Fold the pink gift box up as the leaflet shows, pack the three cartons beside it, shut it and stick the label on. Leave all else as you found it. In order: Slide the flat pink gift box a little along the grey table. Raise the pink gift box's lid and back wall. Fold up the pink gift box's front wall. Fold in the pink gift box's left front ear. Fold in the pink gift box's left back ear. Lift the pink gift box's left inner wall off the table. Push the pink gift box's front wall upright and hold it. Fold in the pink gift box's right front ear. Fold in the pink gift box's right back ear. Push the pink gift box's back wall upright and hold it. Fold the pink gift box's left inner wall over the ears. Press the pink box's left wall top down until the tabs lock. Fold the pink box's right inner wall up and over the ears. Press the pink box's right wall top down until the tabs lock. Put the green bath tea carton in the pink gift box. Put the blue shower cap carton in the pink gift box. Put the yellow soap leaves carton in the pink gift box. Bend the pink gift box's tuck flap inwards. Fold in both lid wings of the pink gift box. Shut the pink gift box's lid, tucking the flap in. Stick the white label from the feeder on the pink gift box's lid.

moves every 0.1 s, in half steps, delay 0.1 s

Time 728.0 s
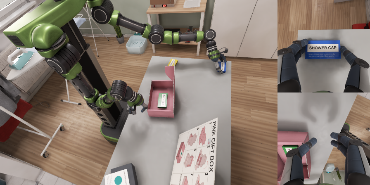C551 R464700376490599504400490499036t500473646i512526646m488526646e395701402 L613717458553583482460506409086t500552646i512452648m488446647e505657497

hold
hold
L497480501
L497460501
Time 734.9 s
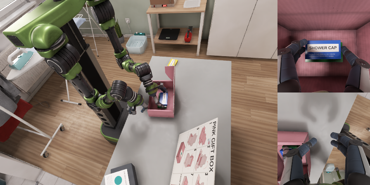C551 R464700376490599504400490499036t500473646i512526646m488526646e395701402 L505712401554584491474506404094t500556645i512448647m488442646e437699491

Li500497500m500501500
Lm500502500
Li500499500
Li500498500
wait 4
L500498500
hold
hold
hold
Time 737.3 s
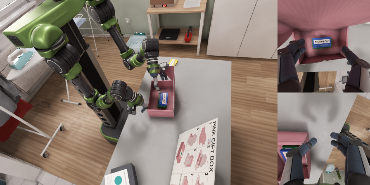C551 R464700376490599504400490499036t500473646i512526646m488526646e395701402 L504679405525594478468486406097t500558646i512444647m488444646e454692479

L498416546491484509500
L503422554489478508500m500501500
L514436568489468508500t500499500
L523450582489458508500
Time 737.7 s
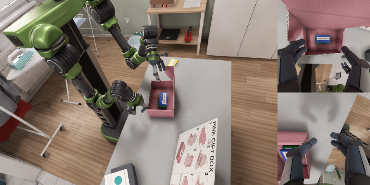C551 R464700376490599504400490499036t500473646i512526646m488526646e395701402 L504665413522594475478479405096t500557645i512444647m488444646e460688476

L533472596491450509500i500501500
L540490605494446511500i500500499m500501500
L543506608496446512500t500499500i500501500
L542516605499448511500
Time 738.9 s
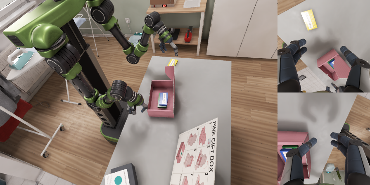C551 R464700376490599504400490499036t500473646i512526646m488526646e395701402 L525676469518598495568484428090t500554645i512447646m488447646e458695498

L527616595507454517500
L520622574504464518500
L511590544502478513500
L503548520
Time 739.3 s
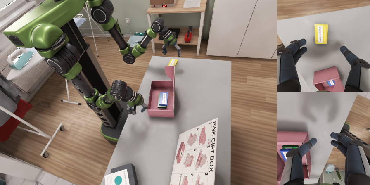C551 R464700376490599504400490499036t500473646i512526646m488526646e395701402 L530695485507600501585495448089t500554645i512447646m488447646e449698504

hold
hold
hold
hold
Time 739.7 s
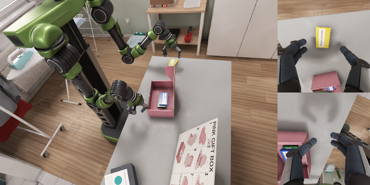C551 R464700376490599504400490499036t500473646i512526646m488526646e395701402 L530699486506600502586496450089t500554645i512447646m488447646e446699505

hold
L501538503500498504500t500499500i500501500m500501500
L502572505497496510500t500495501i500504501m500505501
L501586507497494510500t500496500i500504500
L500570504496496507500t500496500
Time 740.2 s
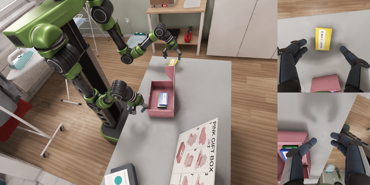C551 R464700376490599504400490499036t500473646i512526646m488526646e395701402 L530706486502600502587499451085t500551646i512449647m488449647e444699505

L498550504t500489500i500509500m500509500
L497538501t500495500i500505500m500504500
L497528501t500495500i500505500m500504500
L498522499498500499500t500498500m500502500
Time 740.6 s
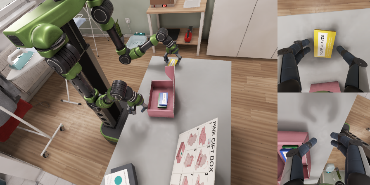C551 R464700376490599504400490499036t500473646i512526646m488526646e395701402 L530715487500600500588500452071t500544646i512455647m488456647e440700506

Lt500492499i500506500m500506499
Lt500499500i500503500m500503500
L499500502t500496500i500504500m500504500
Lt500503500i500499500m500499500
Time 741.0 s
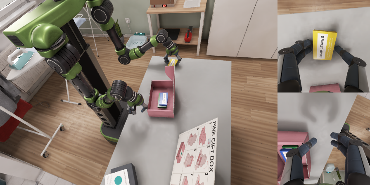C551 R464700376490599504401490499036t500473646i512526646m488526646e395701402 L530717487500600500588500452063t500540645i512459647m488460647e438700507

Li500499500
Li500499500
Lt500491500i500509500m500509500
Lt500498500i500501500m500502500
Lt500495500i500504500m500504500
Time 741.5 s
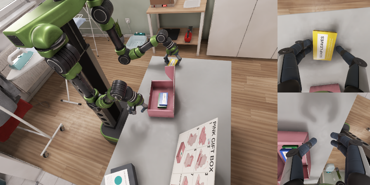C551 R464700376490599504401490499036t500473646i512526646m488526646e395701402 L531717487500600500588500452065t500541645i512459647m488459647e438700507

Lt500495500i500505500m500505500
Lt500495500i500505500m500505500
Lt500495500i500505500m500505500
Lt500498500i500501500m500501500
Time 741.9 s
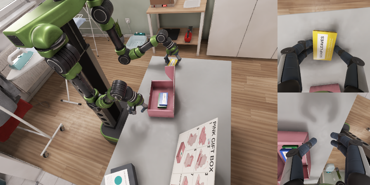C551 R464700376490599504400490499036t500473646i512526646m488526646e395701402 L531717487500600500588500452052t500535646i512465647m488466647e438700507

Lt500494499i500503499m500504499
Lt500491498i500506499m500506499
Lt500490498i500507499m500507499
Li500508499m500508499
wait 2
L498482499
L498462499503502499500
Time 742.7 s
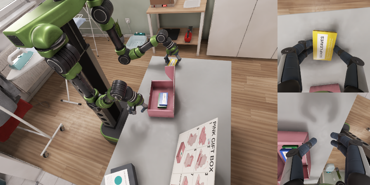C551 R464700376490599504401490499036t500473646i512526646m488526646e395701402 L531717487500600500588500452051t500533645i512466647m488466647e438700507

L497434496505510494500
L498414495511520488500
L502398488517536480500
L506396480526550473500
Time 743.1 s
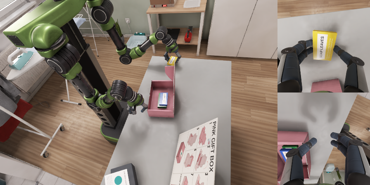C551 R464700376490599504401490499036t500473646i512526646m488526646e395701402 L531709487503600502585498448051t500533645i512466647m488466647e442700506

L508404472532558469500
L510418469535562468500
L512428468537562468500
L512436468537564468500
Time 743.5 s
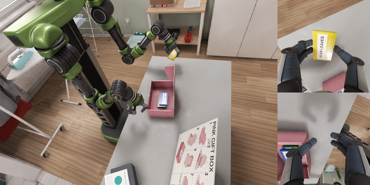C551 R464700376490599504401490499036t500473646i512526646m488526646e395701402 L533692483523596515565497424051t500533645i512466647m488466647e448698503

L515442467539562469500
L513446466539562469500
L514448464541560469500
L514448464541560469500
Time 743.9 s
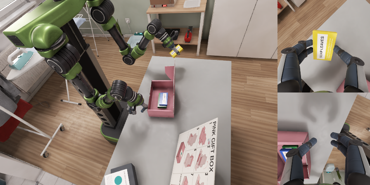C551 R464700376490599504401490499036t500473646i512526646m488526646e395701402 L536682477547585523533508406051t500533645i512466647m488466647e450697500

L514450464542560468500
L514452464542560468500
L512452464544558467500
L513452462544556467500
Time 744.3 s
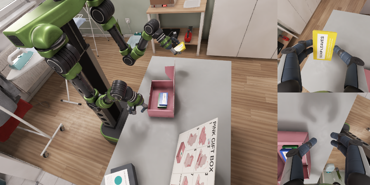C551 R464700376490599504401490499036t500473646i512526646m488526646e395701402 L539673471570568522502528404051t500533645i512466647m488466647e450697498

L513454462545556465500
L513454462547556466500
L512456461548554464500
L512456461548554464500
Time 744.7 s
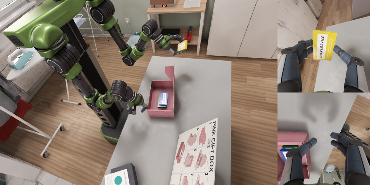C551 R464700376490599504401490499036t500473646i512526646m488526646e395701402 L542665464587548511480555419050t500533645i512466647m488466647e450697496

L512456461548552464500
L509456462551552463500
L509456462551550463500
L506458463551548463500
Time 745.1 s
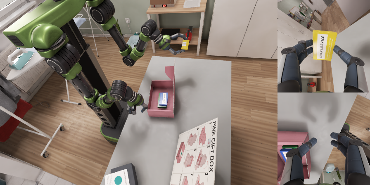C551 R464700376490599504400490499036t500473646i512526646m488526646e395701402 L545657457596528493473580446050t500533645i512466647m488466647e451697495

L504458462553548464500
L502460462555546464500
L500460462555546464500
L497462462555546464500
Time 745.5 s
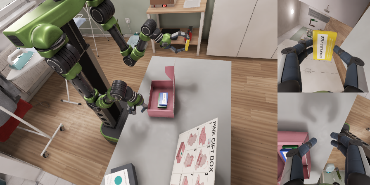C551 R464700376490599504400490499036t500473646i512526646m488526646e395701402 L546650451596514475480595476050t500533645i512466647m488466647e453696493

L494462463557544464500
L494466465556540466500
L494478477540528476500
hold
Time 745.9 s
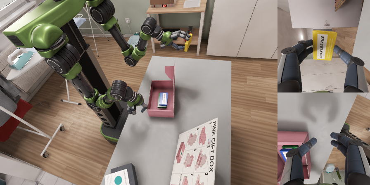C551 R464700376490599504400490499036t500473646i512526646m488526646e395701402 L546644444588507453499599512050t500533645i512466647m488466647e456694491

L496496498
hold
L497498501500500500500
hold
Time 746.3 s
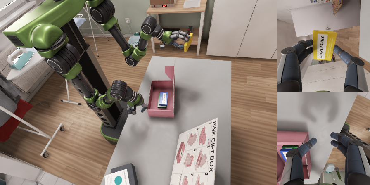C551 R464700376490599504400490499036t500473646i512526646m488526646e395701402 L545642441584507446508597525050t500533645i512466647m488466647e457694490

L497494494512506495500
L490484484531520485500
L485476472550530474500
L479472466559536470500
L473474465561536469500
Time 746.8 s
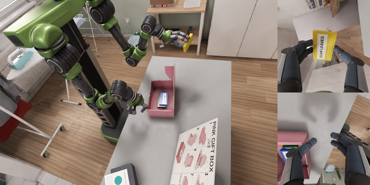C551 R464700376490599504400490499036t500473646i512526646m488526646e395701402 L544640439579509440518591537050t500533645i512466647m488466647e459693489

L469478468563536470500
L463482467566536469500
L458484469565536471500
L451488468567536472500
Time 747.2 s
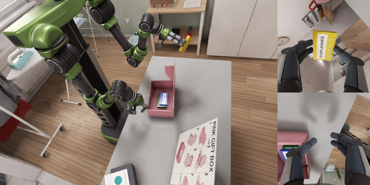C551 R464700376490599504401490499036t500473646i512526646m488526646e395701402 L540637433569518430540571558050t500533645i512466647m488466647e462690483

L449492469566536474500
L444498468567538476500
L440504468566540478500
L435510468565542480500
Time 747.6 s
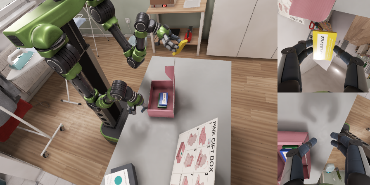C551 R464700376490599504401490499036t500473646i512526646m488526646e395701402 L531636427557539428565533569050t500533645i512466647m488466647e462688477

L434518467565544484500
L434528463564546486500
L434538458562548490500
L436550455562550494500
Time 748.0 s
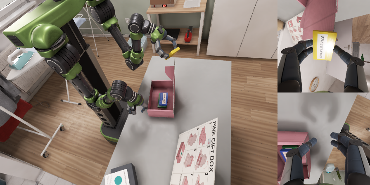C551 R464700376490599504401490499036t500473646i512526646m488526646e395701402 L520639421544561434583501556050t500533645i512466647m488466647e460686470

L440560455560550498500
L446568456558550501500
L453576457554548504500
L460580461550542508500
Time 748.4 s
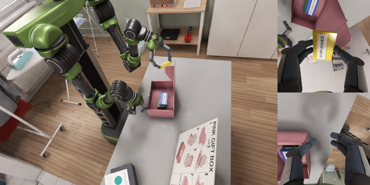C551 R464700376490599504400490499036t500473646i512526646m488526646e395701402 L509649413529581449595483526050t500533645i512466647m488466647e456685466

L467582464546536511500
L473582470541530512500
L479578475535524511500
L487572482528518510500
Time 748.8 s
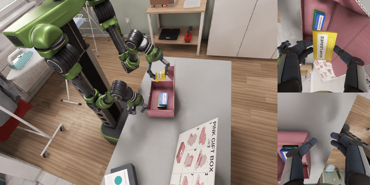C551 R464700376490599504400490499036t500473646i512526646m488526646e395701402 L503664407514594470599485499050t500533645i512466647m488466647e453686464

L491566486524514510500
L497564489520510508500
L498562490517506507500
L503570490516506504500
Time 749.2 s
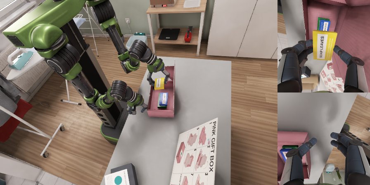C551 R464700376490599504400490499036t500473646i512526646m488526646e395701402 L501675404507598483599491488050t500533645i512466647m488466647e451686465

L506588489516506504500
L506584492514504503500
L504556497510502503500
L502522501
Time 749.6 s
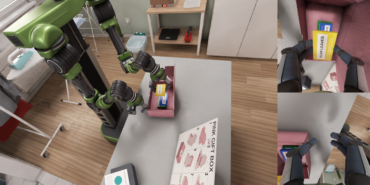C551 R464700376490599504400490499036t500473646i512526646m488526646e395701402 L502688402503600493599496484050t500533645i512466647m488466647e450688467

hold
hold
hold
L499530502502500501500
L499562502505502503500
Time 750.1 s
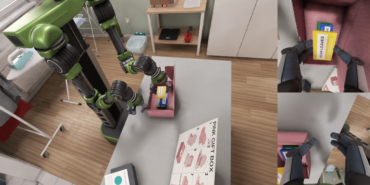C551 R464700376490599504400490499036t500473646i512526646m488526646e395701402 L502693402502600496599497484050t500533645i512466647m488466647e449688468

L499580502507502504500
L499574502
L499556502502500501500
L497540501
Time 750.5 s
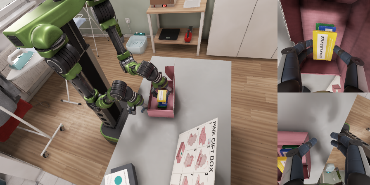C551 R464700376490599504400490499036t500473646i512526646m488526646e395701402 L503704402500600500598499483050t500533645i512466647m488466647e448690471

L497520501
hold
hold
Lt500493499i500505499m500506499
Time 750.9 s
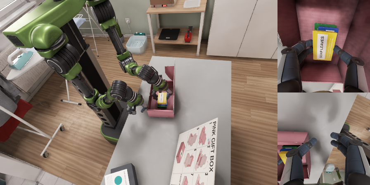C551 R464700376490599504400490499036t500473646i512526646m488526646e395701402 L502709402500600500599500483051t500534645i512466647m488466647e447691472

Lt500498500i500502500m500502500
Lt500501500i500499500m500499500
Lt500502500i500498500m500498500
Lt500503500i500496500m500496500
Lt500503500i500496500m500496500
Lt500503500i500498500m500497500
Lt500503500i500499500m500499500
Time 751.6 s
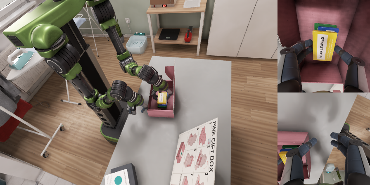C551 R464700376490599504400490499036t500473646i512526646m488526646e395701402 L502709402500600500599500483057t500537645i512462647m488463647e446691472

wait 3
R499496502 L499496502
R499488502e500488500 L499488502e501488498
R499474502e500474500 L499474502e501472498
R499458502e500458500 L499458502e501456498
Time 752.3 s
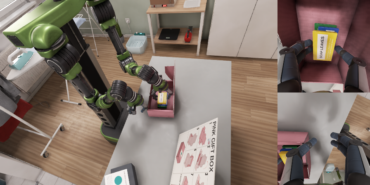C551 R464699375490599504401490499036t500473646i512526646m488526646e395700402 L502709402500600500599500483061t500539645i512462647m488461647e446691472

R498444504e504450497 L498444504e504448497
R498436504e509446496 L498436504e505444496
R499434502e509446496 L498434504e505444496
R499440502e506446497 L499440502e502444496
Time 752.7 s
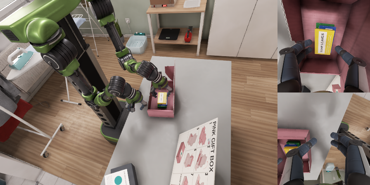C551 R464691376490599504400490499036t500473646i512526646m488526646e396693401 L502701402500600500599500483061t500539645i512462647m488461647e447683472

R499444502e503446499 L499444502e502446496
R498446504e500448500 L499446502e501446498
R498446504e500448500 L499446502e501446498
R496446503e500448500 L498446504e501446498
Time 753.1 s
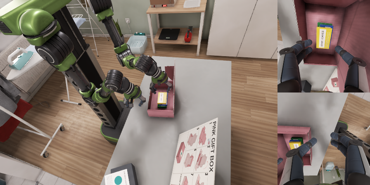C551 R464681375490599504400490499036t500473646i512526646m488526646e396684401 L502691402500600500599500483061t500539645i512462647m488461647e447674472

R497448501e500448500 L498446504e501446498
R499448502e500448500 L498448504e501448498
R499448502e500448500 L499448502e501448498
R499448502e500448500 L499450502e501448498
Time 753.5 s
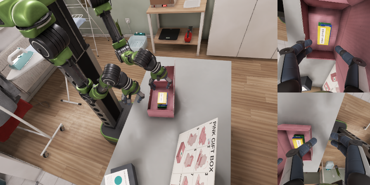C551 R464672375490599504400490499036t500473646i512526646m488526646e396675401 L502682402500600500599500483061t500539645i512462647m488461647e447665472

R499448502e500448500 L499448502e501446498
R498450504e497448501 L498450504e500446500
R498456504e491448504 L498456504e499448502
R498470504e491458504 L498470504e498460504
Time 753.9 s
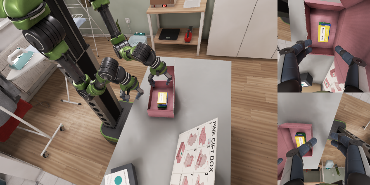C551 R464665375490599504400490499036t500473646i512526646m488526646e396666401 L503674402500600500599500483061t500539645i512462647m488461647e447656472

hold
R499494502
hold
hold
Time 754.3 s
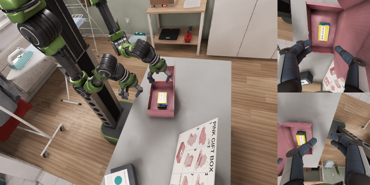C551 R464660376490599504401490499036t500473646i512526646m488526646e395660402 L502670402500600500599500483061t500539645i512462647m488461647e446651473

L499496502
hold
hold
R499502502496492500500 L496486500495496504500
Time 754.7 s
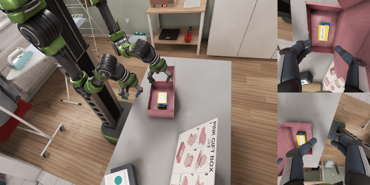C551 R464660375490599504400490499036t500473646i512526646m488526646e395661402 L503670402500600500599500483061t500539645i512462647m488461647e446651473

R504508497491480500500 L490470497490490511500t500499500i500501500m500501500
R507512495487470500500 L488456493484486517500
R510512494484464501500 L485450494482484518500
R509512496482462500500 L486446493481484519500m500501500
